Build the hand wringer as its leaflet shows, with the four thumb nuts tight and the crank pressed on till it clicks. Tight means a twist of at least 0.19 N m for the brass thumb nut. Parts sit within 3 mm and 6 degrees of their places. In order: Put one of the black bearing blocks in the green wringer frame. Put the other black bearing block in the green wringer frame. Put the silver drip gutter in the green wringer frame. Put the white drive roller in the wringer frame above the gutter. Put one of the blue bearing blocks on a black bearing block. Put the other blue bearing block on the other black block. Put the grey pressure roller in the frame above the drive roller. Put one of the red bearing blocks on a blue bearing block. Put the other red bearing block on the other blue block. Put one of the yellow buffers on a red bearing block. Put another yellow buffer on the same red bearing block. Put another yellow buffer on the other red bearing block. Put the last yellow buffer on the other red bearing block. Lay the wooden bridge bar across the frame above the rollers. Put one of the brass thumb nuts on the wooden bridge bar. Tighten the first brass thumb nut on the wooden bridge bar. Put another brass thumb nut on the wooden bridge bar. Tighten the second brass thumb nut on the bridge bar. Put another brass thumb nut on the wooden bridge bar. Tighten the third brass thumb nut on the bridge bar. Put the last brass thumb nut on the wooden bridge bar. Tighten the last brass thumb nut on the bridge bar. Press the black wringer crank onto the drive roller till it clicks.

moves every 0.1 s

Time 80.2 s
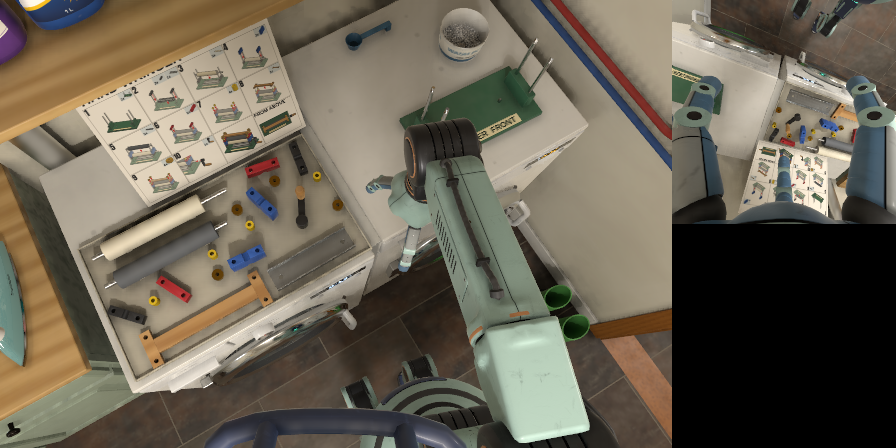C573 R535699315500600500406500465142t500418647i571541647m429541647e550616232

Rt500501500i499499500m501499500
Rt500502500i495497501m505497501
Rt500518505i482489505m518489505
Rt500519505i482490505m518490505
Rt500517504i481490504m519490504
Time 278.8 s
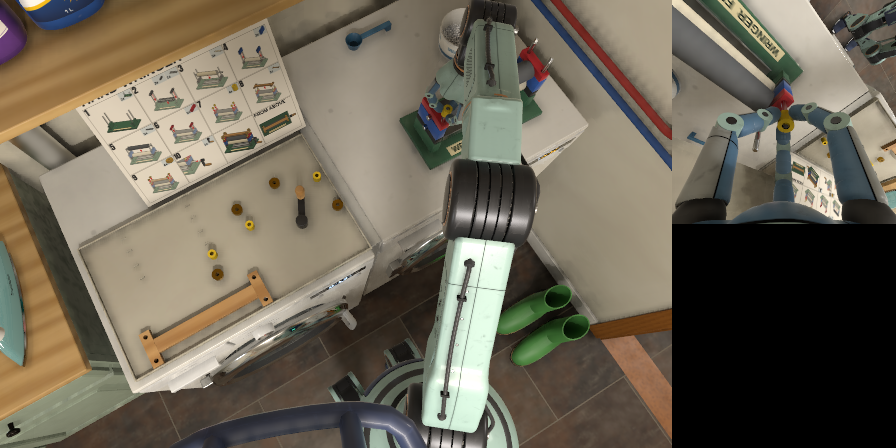C573 R562733384496600497426495432012t500487645i514507646m487507645e551647303

R504502498t499504498
R505501499t499504499
R505501500t499504498i489496495
R504502501t499503499
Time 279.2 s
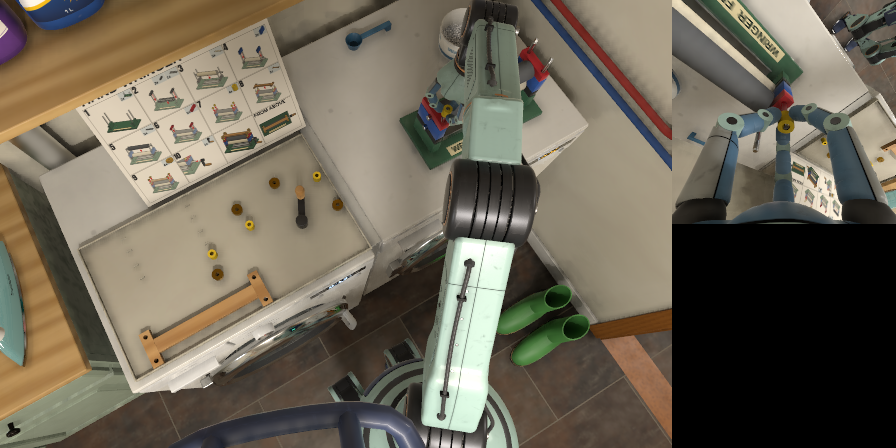C573 R563733384496600497427495432012t500488645i513508646m486507645e551647303

R503502501t499503499i490494495
R502502500t499502499
Rt499502499i489494495
Rt499502499
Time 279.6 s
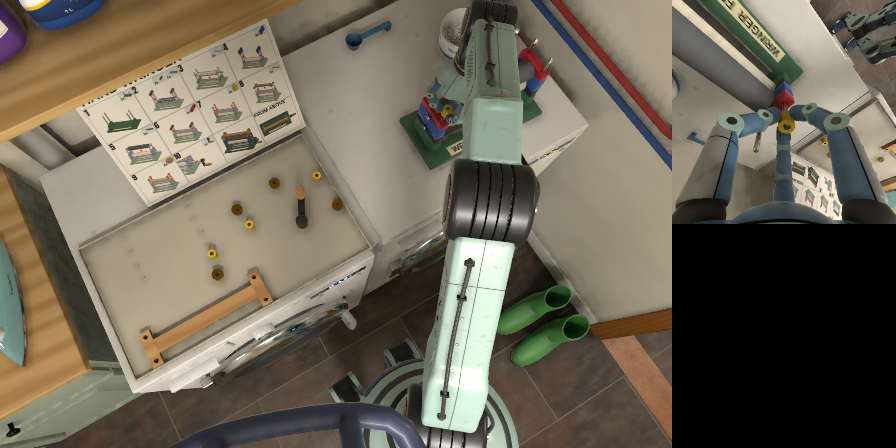C573 R563733384496600497427495432013t500488645i514508646m486507645e551648304

Rt499502499
Rt499502499
Rt499502499
Rt499503499
R504501500t499503499i489495495
R504501501t499502499
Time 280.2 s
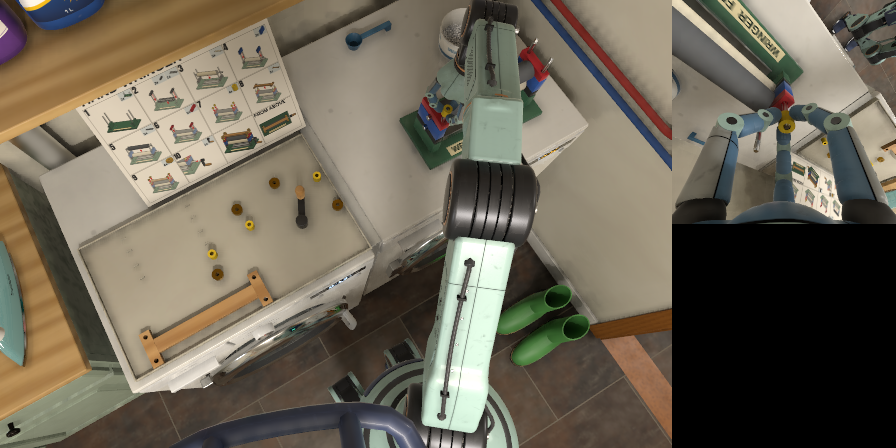C573 R563733384496600497427495432013t500488645i514508646m486507645e551648304

R502502501t499502499
R501502501t499502500
R501501500t499502499
R501501499t499502499m517492490
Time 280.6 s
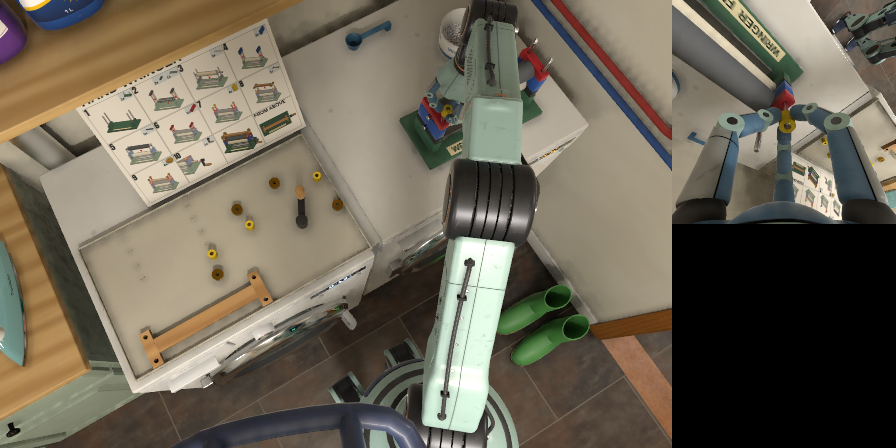C573 R563733385496600497427495432013t500488645i514508646m487508645e551648304

R501502498t499502499
R502501498t499503499m516493491
R503501498t499503499
R504501498t499504498
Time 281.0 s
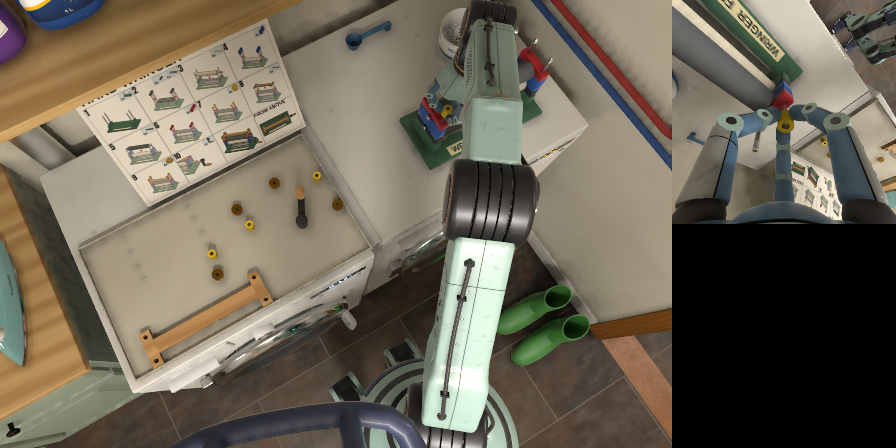C573 R562733384496600497427495432013t500487645i514507646m487507645e551647303

R505501499t499504499i490496496
R505501500t499504499
R504501501t499503499
R503502501t499502498
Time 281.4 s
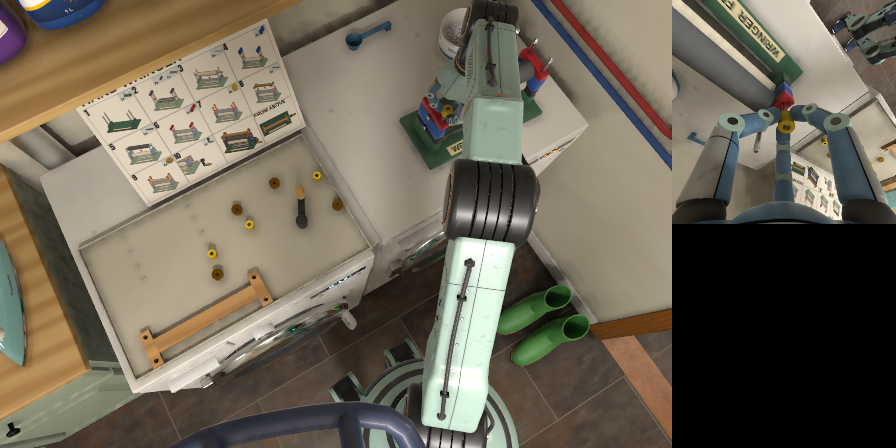C573 R563733384496600497427495432013t500488645i514508646m486507646e551648304

R502502500t499502498i490494495
R501502499t499502499
Rt499502499
Rt499503499i490495495
